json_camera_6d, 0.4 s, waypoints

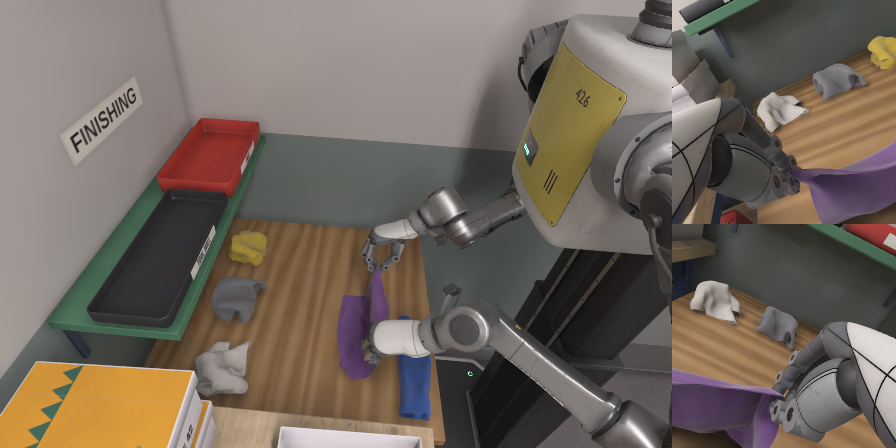R 105 113 976, -21 85 49, -97 -23 -1, 0, tips 18 45 132, 24 60 135, 6 60 134, -11 56 131. L 88 261 809, -17 58 80, 98 14 11, 0, tips 18 -46 135, 27 -53 136, 6 -50 135, -11 -52 131. Base. Camera 885, 4 -75 -66
{"right": {"position": [0.105, 0.113, 0.976], "rotation": [-0.103, 0.482, -0.870, -0.973, -0.230, -0.012], "gripper": 0.000, "thumb": [0.018, 0.045, 0.132], "index": [0.024, 0.060, 0.135], "middle": [0.006, 0.060, 0.134], "ring": [-0.011, 0.056, 0.131]}, "left": {"position": [0.088, 0.261, 0.809], "rotation": [0.047, -0.805, 0.591, 0.984, 0.139, 0.112], "gripper": 0.000, "thumb": [0.018, -0.046, 0.135], "index": [0.027, -0.053, 0.136], "middle": [0.006, -0.050, 0.135], "ring": [-0.011, -0.052, 0.131]}, "base": [0.000, 0.000, 0.000]}

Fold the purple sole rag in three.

{"right": {"position": [0.106, 0.124, 0.985], "rotation": [-0.105, 0.485, -0.868, -0.975, -0.221, -0.006], "gripper": 0.000, "thumb": [0.018, 0.055, 0.128], "index": [0.023, 0.052, 0.131], "middle": [0.007, 0.058, 0.133], "ring": [-0.011, 0.057, 0.131]}, "left": {"position": [0.090, 0.272, 0.819], "rotation": [0.054, -0.805, 0.591, 0.985, 0.139, 0.100], "gripper": 0.000, "thumb": [0.019, -0.066, 0.127], "index": [0.022, -0.042, 0.131], "middle": [0.006, -0.046, 0.133], "ring": [-0.011, -0.052, 0.131]}, "base": [0.000, 0.000, 0.000]}
